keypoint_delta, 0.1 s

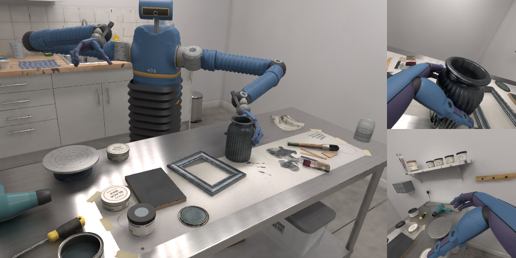R -407 286 1261, 43 55 -72, -80 -14 -58, 116, tips 15 -27 139, 23 111 142, 6 111 142, -11 111 137. L 232 546 1146, -48 50 -72, -83 1 55, 111, tips 14 20 141, 23 -104 142, 6 -106 142, -10 -106 138. Camera 647, 2 42 91, 100 -6 0

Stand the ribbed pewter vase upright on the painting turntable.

R500500500500500500500500500 L500500500513500492487501509t501473506i499527500m500515500r500504500
